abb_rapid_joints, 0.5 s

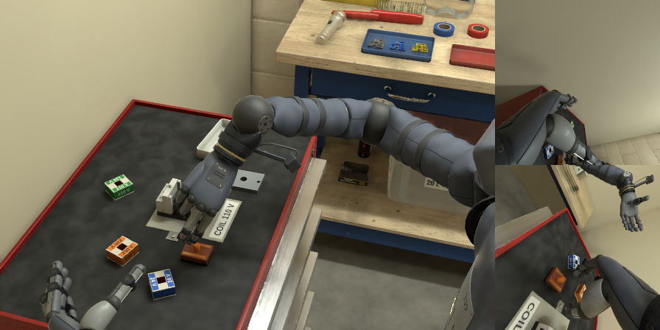R joints 77 44 -60 100 89 -67 -48, 585 -117 71, 47 1 -88, -1 100 0, 54, tips 15 12 125, 24 81 126, 7 81 126, -10 40 66, -21 39 60. L joints 45 50 -17 105 95 -42 84, 592 193 254, 12 -98 16, -97 -8 21, 96, tips 15 12 123, 21 -106 124, 4 -106 125, -13 -107 122, -28 -104 102. Torso joints 643. Camera 217 728 918, 24 -75 -61, -95 -30 0
T_ROB_R: MoveAbsJ [77.1,43.6,-60.4,99.8,88.6,-66.8,-47.7], vmax, fine, tool0;
T_ROB_R: g_MoveTo 54.3;
T_ROB_R: Set_thumb [15.2,12.2,124.6];
T_ROB_R: Set_index [24.1,81.4,125.7];
T_ROB_R: Set_middle [6.7,81.5,125.8];
T_ROB_R: Set_ring [-9.8,40.3,66.1];
T_ROB_R: Set_little [-21.3,38.9,59.8];
T_ROB_L: MoveAbsJ [45.2,49.6,-16.6,104.6,95.2,-42.4,83.6], vmax, fine, tool0;
T_ROB_L: g_MoveTo 96.0;
T_ROB_L: Set_thumb [15.0,12.0,123.1];
T_ROB_L: Set_index [21.1,-105.6,124.2];
T_ROB_L: Set_middle [4.0,-106.2,125.3];
T_ROB_L: Set_ring [-12.6,-106.9,121.5];
T_ROB_L: Set_little [-28.1,-104.4,102.2];
Set_torso [643.3];

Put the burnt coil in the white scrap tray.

T_ROB_R: MoveAbsJ [77.1,48.6,-57.4,89.5,95.4,-66.7,-65.5], vmax, fine, tool0;
T_ROB_R: g_MoveTo 55.7;
T_ROB_R: Set_thumb [15.3,11.4,124.6];
T_ROB_R: Set_index [24.1,82.2,125.7];
T_ROB_R: Set_middle [6.7,82.1,125.8];
T_ROB_R: Set_little [-21.1,38.9,60.0];
T_ROB_L: MoveAbsJ [45.3,49.6,-16.6,104.5,95.3,-42.4,83.6], vmax, fine, tool0;
